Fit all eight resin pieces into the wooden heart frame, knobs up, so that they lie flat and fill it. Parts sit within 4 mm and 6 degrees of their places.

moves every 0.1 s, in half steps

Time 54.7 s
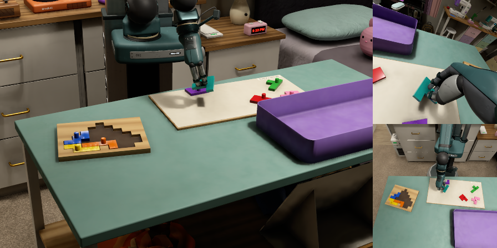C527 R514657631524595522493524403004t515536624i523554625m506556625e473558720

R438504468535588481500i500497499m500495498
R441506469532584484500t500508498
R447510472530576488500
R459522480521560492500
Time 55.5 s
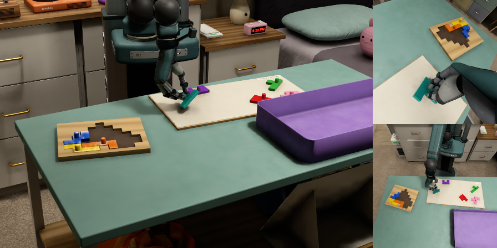C527 R500665622555582516434554448004t515537624i524554625m506557626e472563707

hold
R500500500500500500500
hold
R500500500
R499506498498496501500
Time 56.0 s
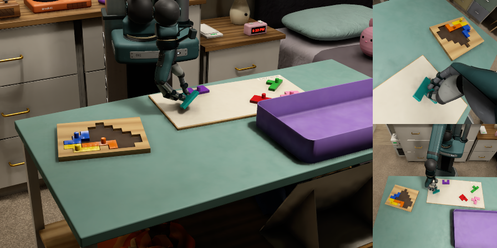C527 R500665622555582516434554448004t515537624i524554625m506557626e472563707

R498510496496492502500
R499512498
R502510499
R507510501500498500500t499507498i499498499m500494497
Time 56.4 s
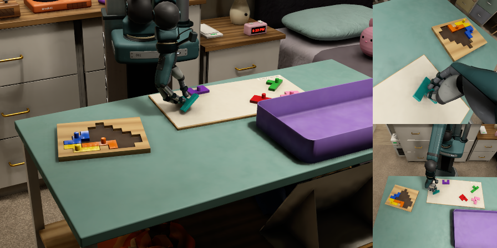C527 R500667621554583517436553445004t515537624i524554625m506557626e472564706

R511508504500496500500
R513508505
R512508503500498500500t499506498i500499500m500496498
R512510503500498500500t500502499m500499499
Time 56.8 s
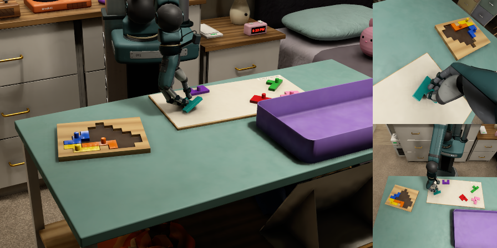C527 R502669622553583518437553443005t515535625i524553625m506556625e473564705

R511512504500498500500t500500499i500501500m500501500
R508510503500498500500t500499499i500504500m500504500
R505504502t500498499i501507500m500507501
R504494503t500496499i501511501m500511502
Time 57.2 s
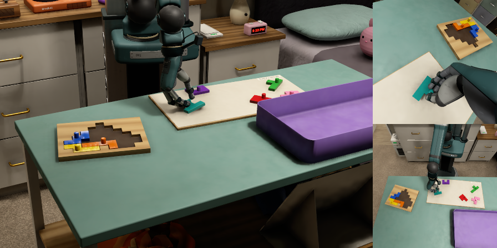C527 R504670623553583519438553443012t515532624i524557624m506559624e473565705

R501482502500498500500i500510501m500511503
R500468500496492502500t500498500i500506501m500505501
R502464499492484502500m501500500
R502476499485466505500m500498499
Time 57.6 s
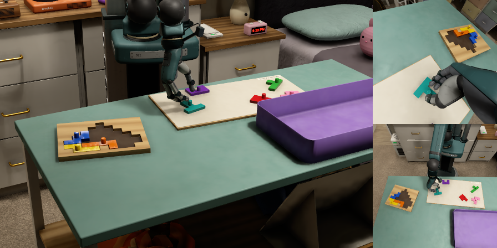C527 R504664623551584520441551437022t515529624i524565625m506566626e473563708

R503490501478448510500i500499500
R504496500471434514500
R507496501467428518500
R508496503465426524500
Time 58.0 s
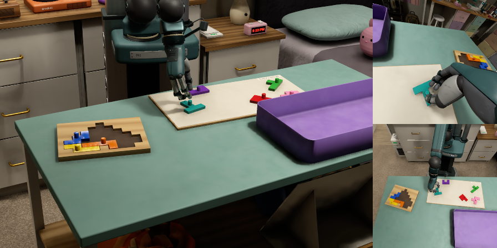C527 R504663623533592521473531409021t515529624i524564625m506565625e472561712

R507496505464426526500
R507496505467434527500
R507498505468442526500
R504500505476458520500
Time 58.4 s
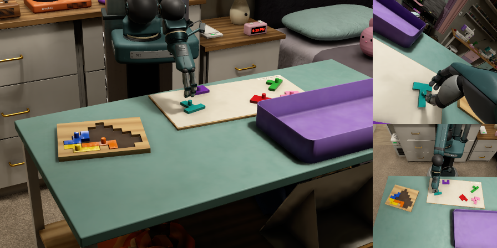C527 R504663623504600504521503402021t515529624i524564625m506565625e472559717

R504500503486474513500
R503500501494488505500
hold
R501500502500500500500
hold
